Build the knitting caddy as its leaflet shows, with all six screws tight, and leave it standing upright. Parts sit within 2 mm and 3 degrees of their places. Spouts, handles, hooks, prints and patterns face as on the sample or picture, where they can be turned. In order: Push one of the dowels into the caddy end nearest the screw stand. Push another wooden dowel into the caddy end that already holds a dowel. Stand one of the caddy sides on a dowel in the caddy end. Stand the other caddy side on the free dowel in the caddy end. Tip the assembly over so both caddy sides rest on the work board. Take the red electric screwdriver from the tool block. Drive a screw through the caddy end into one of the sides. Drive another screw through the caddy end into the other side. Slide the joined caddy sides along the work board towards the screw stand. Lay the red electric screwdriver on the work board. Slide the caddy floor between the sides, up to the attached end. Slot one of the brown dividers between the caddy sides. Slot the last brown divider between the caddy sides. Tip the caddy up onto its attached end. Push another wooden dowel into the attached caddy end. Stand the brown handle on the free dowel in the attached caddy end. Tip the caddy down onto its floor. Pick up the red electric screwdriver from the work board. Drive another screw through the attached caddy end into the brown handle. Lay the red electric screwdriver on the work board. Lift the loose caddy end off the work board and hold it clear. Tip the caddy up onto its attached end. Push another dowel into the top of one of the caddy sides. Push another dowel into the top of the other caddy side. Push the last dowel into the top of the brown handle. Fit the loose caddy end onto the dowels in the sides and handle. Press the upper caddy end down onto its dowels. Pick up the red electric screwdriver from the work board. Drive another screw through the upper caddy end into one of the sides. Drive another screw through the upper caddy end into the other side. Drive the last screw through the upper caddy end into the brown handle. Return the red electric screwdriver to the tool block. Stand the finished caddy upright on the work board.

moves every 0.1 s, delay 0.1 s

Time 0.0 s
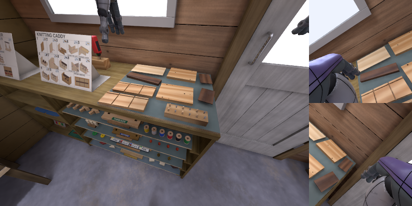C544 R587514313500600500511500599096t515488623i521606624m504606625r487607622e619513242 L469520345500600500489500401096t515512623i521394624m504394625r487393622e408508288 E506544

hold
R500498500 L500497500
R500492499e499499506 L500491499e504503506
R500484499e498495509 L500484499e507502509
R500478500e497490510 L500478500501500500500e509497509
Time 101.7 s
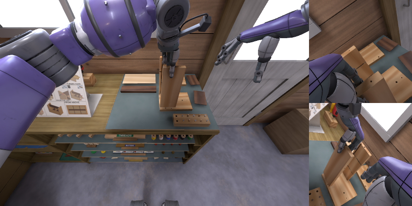C549 R561545321500600500442500582096t515488623i521604625m504606625r487607622e621535257 L517562343507599486490486401010t515469626i521442625m504444623r490457556e441530303 E500549

hold
L500500499
L500501499
L500503499
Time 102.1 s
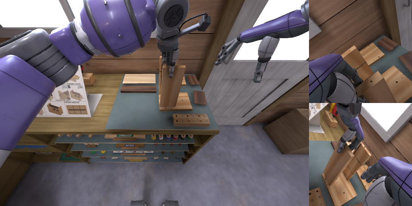C549 R561545321500600500442500582096t515488623i521604625m504606625r487607622e621535257 L517562343507599486490486401010t515469626i521442625m504444623r490457556e441530303 E500549

L500505500
L500507500
L500509500
L500511499
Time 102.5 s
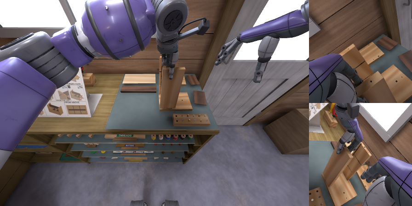C549 R561545321500600500442500582096t515488623i521604625m504606625r487607622e621535257 L517564343507599486490487401010t515469626i521442625m504444623r490457556e440532303 E500549

L501513499
L501512499
L501511499
hold
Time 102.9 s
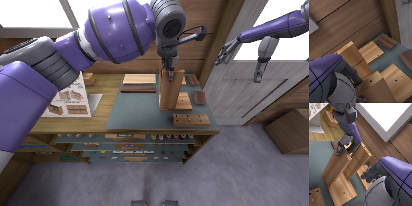C549 R561545321500600500442500582096t515488623i521604625m504606625r487607622e621535257 L517567343507599486490487401010t515469626i521442625m504444623r490457556e440534304 E500549

hold
hold
L501509499
L501512499e500502500
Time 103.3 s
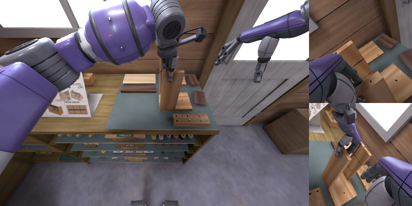C549 R561545321500600500442500582096t515488623i521604625m504606625r487607622e621535257 L517567343507599486490487401010t515469626i521443625m504445623r490457556e440534304 E500549

L500514499
L500515499
L501515498
L501514498
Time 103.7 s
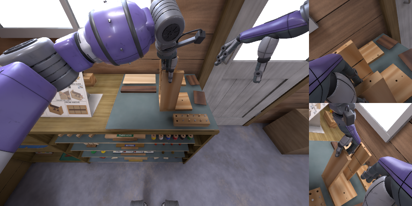C549 R561545321500600500442500582096t515488623i521604625m504606625r487607622e621535257 L517568344508599487490488401010t515470626i521444624m504446622r490457556e440534304 E500549

Lt501478494m501510495
Lm501510494
Lt501484497i499508497m501508496
L501512498t500494499i500503499m500503499
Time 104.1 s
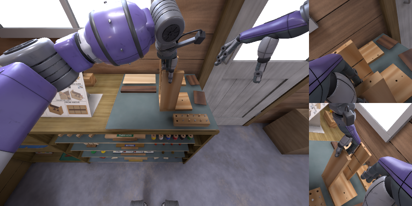C549 R561545321500600500442500582096t515488623i521604625m504606625r487607622e621535257 L517568344508599487490488401010t515471626i521445623m504447621r490457556e440534304 E500549

L501509499t500499500i500499501m500499501
L501505499t500500499i500497500m500497501
L500500500t500500499i500497500m500497501
L500497500t500501500i500497500m500497501
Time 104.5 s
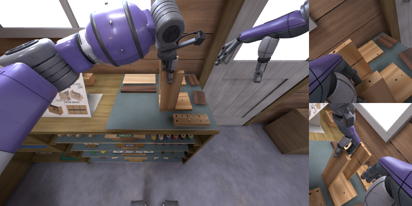C549 R561545321500600500442500582096t515488623i521604625m504606625r487607622e621535257 L517569343507599486490487401014t515473626i521443624m504445621r490457556e440534303 E500549

L500497500t500505499i500494501m500493501r500501502
Lt500508498i501487501m500484502r500501505
Lt500505498i502488501m502486502r500501505
L500500500t500502499i502493501m502492502r500501506
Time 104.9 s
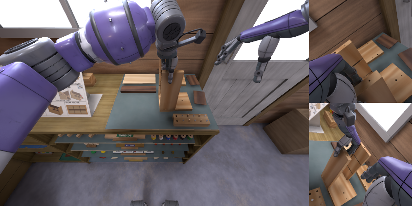C549 R561545321500600500442500582096t515488623i521604625m504606625r487607622e621535257 L517568343507599486490486401029t515478625i521433625m504433623r490458559e440533303 E500549

Lt500499500i502499501m502499502r500501505
Lt500498500i501501500m501501501r500502504
Lr500501505
hold
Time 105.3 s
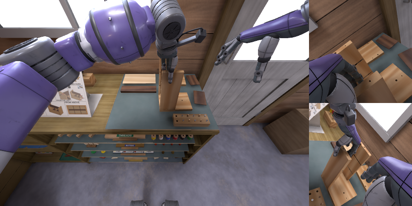C549 R561545321500600500442500582096t515488623i521604625m504606625r487607622e621535257 L517568343507599486490487401033t515478624i523430625m506429625r490460563e440533303 E500549

Lr500500504
Lr500499504
Lr500499504
Lr500499504
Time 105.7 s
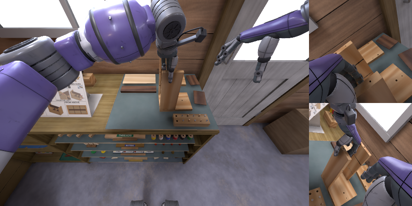C549 R561545321500600500442500582096t515488623i521604625m504606625r487607622e621535257 L517567343507599486490487401032t515477624i523430625m506430625r490460565e440533304 E500549

Ri501502500r501499500 Lr500499504
Ri502502500m501500500r500479500
Rm502500500r501447486
Ri502500500r502437456
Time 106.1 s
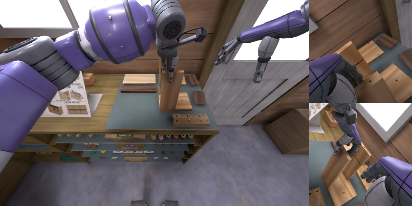C549 R561545321500600500442500582096t515488623i522606624m504606625r487594623e621535257 L517567343506599486490487401032t515477624i523430625m506430625r490460566e440533304 E500549

Rm502500500r503458447 Lr500500504
Rr502485459
Rr501499486
Rr500500495
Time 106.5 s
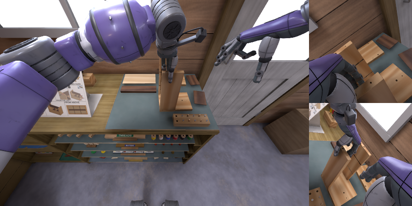C549 R561545321500600500442500582096t515488623i523603625m506606625r490540569e621535257 L517568343506599486490486401032t515477624i523430625m506430625r490460569e440533303 E500549

hold
Rt500502501i500498500m500498500 L500500500
R500502501500500502500t500508501i500493500m500492500 L500496500r499500500
R499503503498501505500t500512501i501490500m500488500 L500490500r499500499
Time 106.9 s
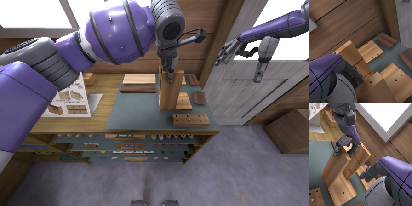C549 R561545321500600500442500582096t515489623i523600626m507605625r490540566e621535257 L517568343507599486490486401032t515477624i523430625m506430625r490460569e440533303 E500549

R498505505497502510500t500513501m500488500 L500481500r500500497
R497508507496503514500i500492499m500488500 L500474500
R497509507495504516500t500505499i500489500m500488500 L498471499
R496510508494504516500t500503498i500489500m500488500 L494471498500501500500r500500499
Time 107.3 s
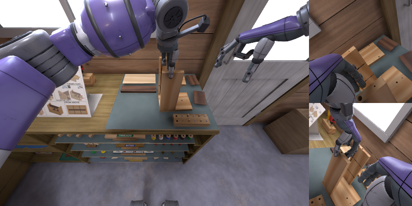C549 R559548323484599495445495584071t515504626i524589625m507590625r490540566e622537254 L517559343507599486490487401032t515477624i523430625m506430625r490460567e441528303 E500549

R496510508494503516500t500508499i500488500m500488500 L483476495501503500500
R496511509494504517500t500511500i500490500m500490500 L471483492502505501500e470491493
R495510508495504517500t500511500i500495500m500495500 L459490488502508501500
R495511508495504517500t500501500i500499500m500499500 L451494485502509500500
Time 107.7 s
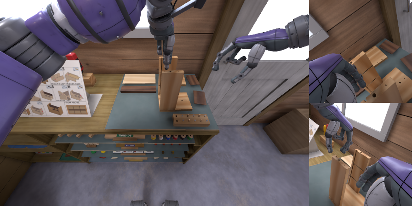C549 R557552326460591488452490587048t515512624i524575626m506576626r490540566e623540252 L508550341505599488485489402032t515477624i523430625m506430625r490460566e430525301 E500549

R496511508494504517500t500508499i499494499m500494499r500500499 L448497484502510500500
R496511508494504517500t500501500i500499500m500498500 L448497485503510501500
R496511508494504517500t500505500i500499500 L448497485503510501500
R496511508494504517500t500506500i500498500m500498500 L447496484502510501500
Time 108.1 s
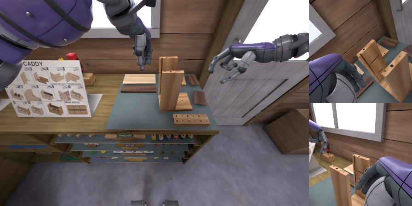C549 R554556330438576484460487591039t515518624i523572625m506572625r490540566e623543250 L486548334503600492471493405032t515477624i523430625m506430625r490460566e408529290 E500549

R495511507495504517500t501517497i499492498m500493497r500500498 L447497484502510501500e455504463
R495512507495504517500t500502500i500499500m500500499r500500501 L448497485502510501500e459502460
R495512508494504517500t500496501i501504501m500504501r500500501 L448497484502510501500
R495512508494504517500i501506501 L449496484503509501500
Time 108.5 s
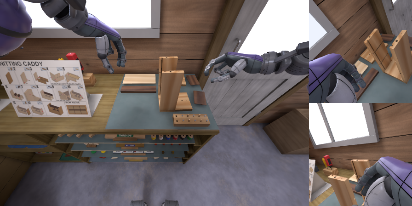C549 R551560333419556482469486594027t516527623i523569625m507569624r490540565e622549250 L463547327501600495457496410032t515477624i523430625m506430625r490460566e390531273 E500549

R494513507494504517500e497514500 L450497485503509501500
R494512507495504517500 L454497487502508500500
R495511508495504517500 L466498490501506500500
R495512508494504517500e489530501 L478498494501504501500
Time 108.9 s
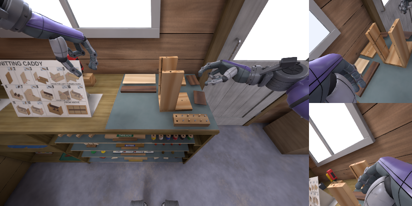C549 R548564336407533484478487597038t515520625i524573625m506574626r490540566e620556250 L443545321501600500446500416032t515477624i523430625m506430625r490460566e380532255 E500549

R494513507494504516500e486534499 L490500498500502501500
R494513507494504516500e484535498
R494512507494504517500e482535498 L500500500
R493512507494504517500e480535498
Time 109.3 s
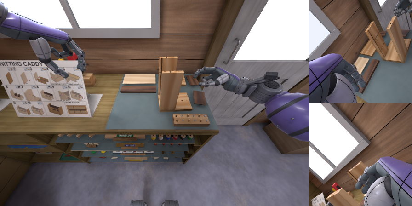C549 R546568340401508487487492599038t515520625i524573625m506574626r490540566e613571250 L439545320500600500444500417032t515477624i523430625m506430625r490460566e379532253 E500549

R493512507495504517500e477535497
R492511506495504516500e475534497
R487507505495503514500e475529497
R482504503496502511500e476525498
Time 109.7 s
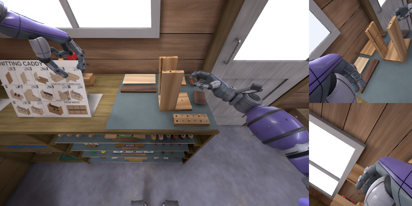C549 R542572342402483493494497600038t515520625i524573625m506574626r490540566e603585248 L439545320500600500444500417032t515477624i523430625m506430625r490460566e379532253 E500549

R481500502498501506500e481518499
R485499500499501503500e486513500
R492498500
R497499500
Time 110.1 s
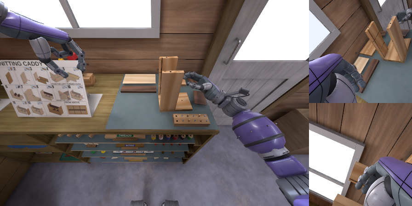C549 R536572343404474496496500600038t515520625i524573625m506574626r490540566e597591248 L439545320500600500444500417032t515477624i523430625m506430625r490460566e379532253 E500549

hold
hold
R496499500
R492498499
R487496499
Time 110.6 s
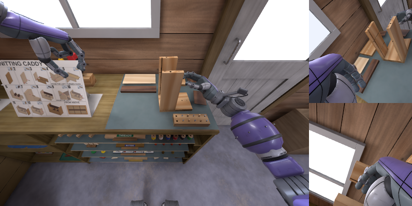C549 R534571343404474496496500600038t515520625i524573625m506574626r490540566e596591248 L439545320500600500444500417032t515477624i523430625m506430625r490460566e379532253 E500549

R482495499500499500500
R479494498
R480495498
R484496499
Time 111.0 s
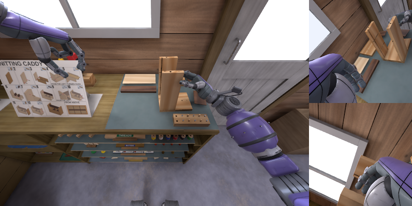C549 R526569342404474495495500600038t515520625i524573625m506574626r490540566e595591250 L439545320500600500444500417032t515477624i523430625m506430625r490460566e379532253 E500549

R490497499500499500500
R495498499500499500500
hold
hold
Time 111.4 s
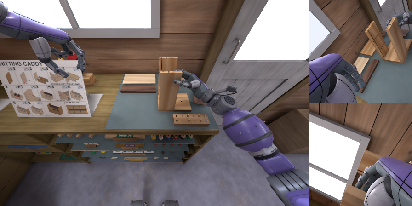C549 R523568342404474494494500600038t515520625i524573625m506574626r490540566e595591251 L439545320500600500444500417032t515477624i523430625m506430625r490460566e379532253 E500549

hold
Rt500505500i500497500m500497500
Rt500507500i500495500m500494500
R499500500t500507500
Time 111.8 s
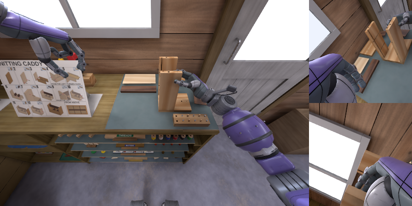C549 R523568342404474494494500600035t515522625i524572625m506572626r490540566e595591251 L439545320500600500444500417032t515477624i523430625m506430625r490460566e379532253 E500549

Rt500506500i500495500m500494500
Rt500506500i500495500m500494500
Rt500505500i500495500m500494500
Rt500506500i500495500m500494500
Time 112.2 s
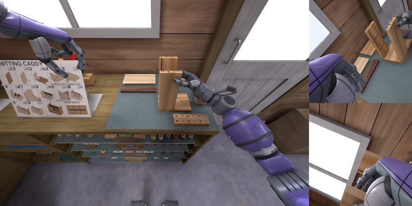C549 R523568342404474494494500600020t515530625i524565625m506564626r490540566e594591251 L439545320500600500444500417032t515477624i523430625m506430625r490460566e379532253 E500549

Rt500501499i500495500m500494499
Ri500495500m500494499
Ri500495500m500499500
Ri500495500
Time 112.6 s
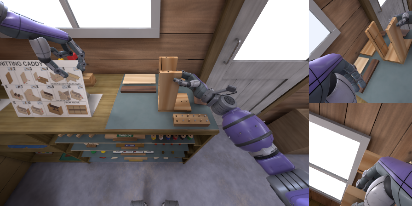C549 R523568342404474494494500600014t515530625i524560625m507559626r490540566e594591251 L439545320500600500444500417032t515477624i523430625m506430625r490460566e379532253 E500549

Ri500499500m500499500
Rt501515495i498494497m499492496r500500499
Rt503529489i497487494m499486493r500500497
Rt504537483i496482492m499482490
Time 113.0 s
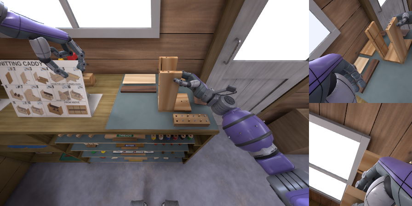C549 R523568342404474494494500600012t515531624i524558625m506558625r490540565e594591251 L439545320500600500444500417032t515477624i523430625m506430625r490460566e379532253 E500549

Rr500500497
Rr500500497
hold
Rm495483491r500500497
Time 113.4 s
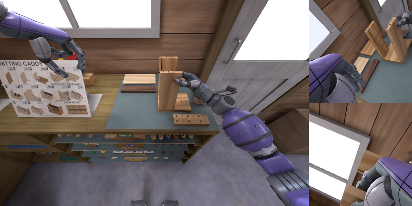C549 R522568342404474494494500600010t516533624i522557625m510557625r490540561e594591251 L439545320500600500444500417032t515477624i523430625m506430625r490460566e379532253 E500549

hold
Rr500501497
hold
hold
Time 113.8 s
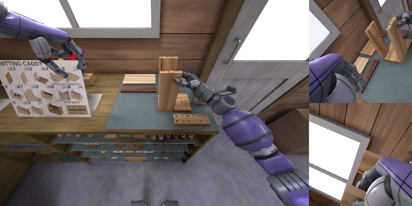C549 R523568342404474494494500600010t516533624i522558625m509558625r490541558e594591251 L439545320500600500444500417032t515477624i523430625m506430625r490460566e379532253 E500549

Rr500501498
hold
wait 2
Re495504499
Re491508498
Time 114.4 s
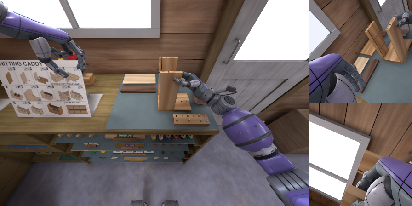C549 R522568342404474494494500600010t516533624i522558625m509558625r490542556e594592251 L439545320500600500444500417032t515477624i523430625m506430625r490460566e379532253 E500549

R500502498
R499506496m496482490r500501500
R496508495500500499500
R493507496500500497500
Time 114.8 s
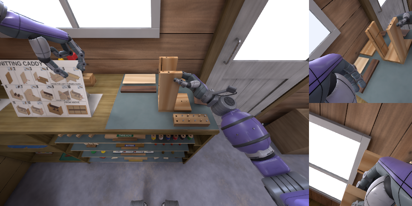C549 R522568341404474495495499600010t515533624i522558625m502558625r490543556e592594250 L439545320500600500444500417032t515477624i523430625m506430625r490460566e379532253 E500549

R487506498499500494500m503483492
R480505498499499490500
R474504498499499487500
R470503497499499485500m501482490
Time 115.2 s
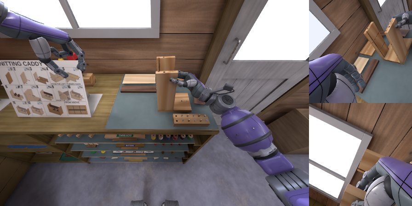C549 R516567341401485495495499600010t517533624i522558625m505558625r490543556e596589253 L439545320500600500444500417032t515477624i523430625m506430625r490460566e379532253 E500549

R468504497499499484500
R469505498499499484500e522454531
R473505498499500485500e518451532
R479506497500499488500e509463524
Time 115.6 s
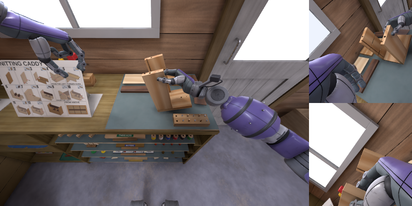C549 R503567340400506495495499600010t520533624i522558625m510558625r490543556e605571266 L439545320500600500444500417032t515477624i523430625m506430625r490460566e379532253 E500549

R483506496500499491500e498489512
R485506497499500491500
R481507498499500489500
R475508499499500487500
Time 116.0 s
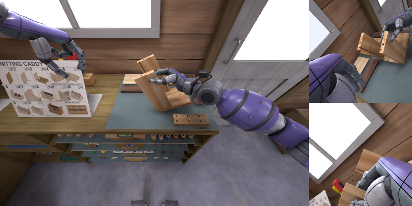C549 R496568339402519494494499600010t519533624i522558625m510558625r490543556e601572270 L439545320500600500444500417032t515477624i523430625m506430625r490460566e379532253 E500549

R471510499499500485500
R470512499500501484500
R471513498500501483500
R472515498500500484500m495481489
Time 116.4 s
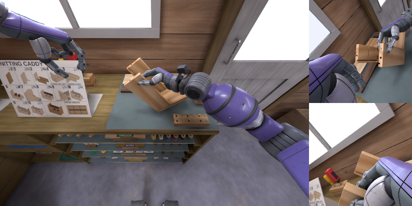C549 R483572338408540495494499600009t519534624i522558625m510558625r490543556e590576278 L439545320500600500444500417032t515477624i523430625m506430625r490460566e379532253 E500549

R473516499500500484500e474498521
R474518500500501484500e474496520
R475520500500501484500
R475520499500501484500
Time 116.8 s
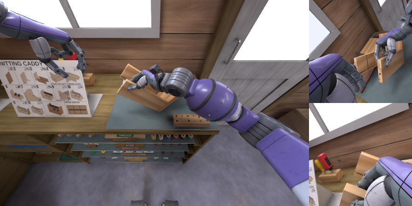C549 R472578338420559495494500600010t518533624i522558625m508558625r490543556e578574286 L439545320500600500444500417032t515477624i523430625m506430625r490460566e379532253 E500549

R477521499500501484500
R478521499501500485500
R478522499501500485500
R479523499501500485500
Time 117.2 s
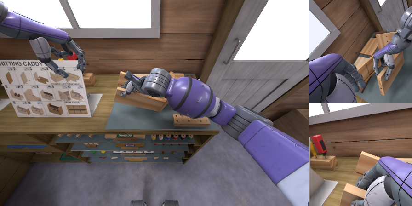C549 R463588337436576496494500600010t518533624i522558625m508558625r490543556e565573292 L439545320500600500444500417032t515477624i523430625m506430625r490460566e379532253 E500549

R480523499500500485500
R482524499500501486500e471493508
R483525499501501485500
R484525499501500485500
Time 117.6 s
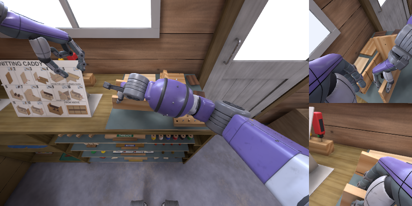C549 R455600337454589497494500600010t518533624i522558625m508558625r490543556e552570295 L439545320500600500444500417032t515477624i523430625m506430625r490460566e379532253 E500549

R486524499501500487500t503534483m497480489
R488522499500500489500
R491517499500500491500
R494511499500500493500e486493502
